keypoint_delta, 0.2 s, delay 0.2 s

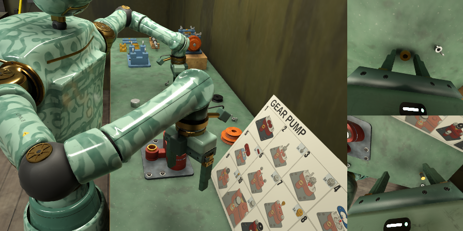R 49 455 526, 0 100 0, 69 0 -72, 90. L 36 581 1266, -1 100 0, -15 0 99, 47. Base. Camera 607, 2 50 87, 100 -4 0

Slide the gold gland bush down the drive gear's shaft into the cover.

R500500500 L499500499507500461495500540
